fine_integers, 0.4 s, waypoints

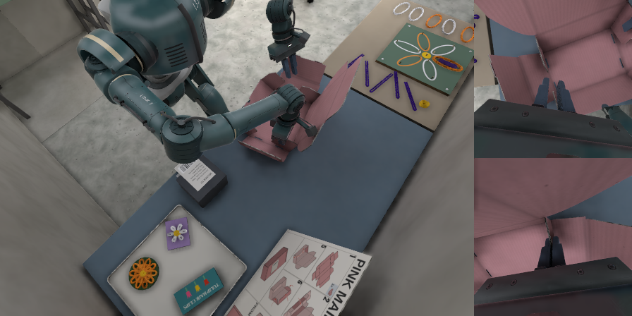R 489 -19 63, 5 1 -100, 12 -99 0, 2. L 389 203 127, 41 -7 -91, -43 -90 -12, 17. Base. Camera 614 -436 782, -27 35 -90, 83 56 -4
48932,-1912,6275,-31320,-1861,-713,179,38945,20326,12730,-29618,7061,-6591,1679,0,0,0

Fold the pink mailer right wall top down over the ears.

47606,-2021,5320,-30887,-1812,-4313,0,33866,20188,12220,-27425,14482,-3389,1679,3,7,1
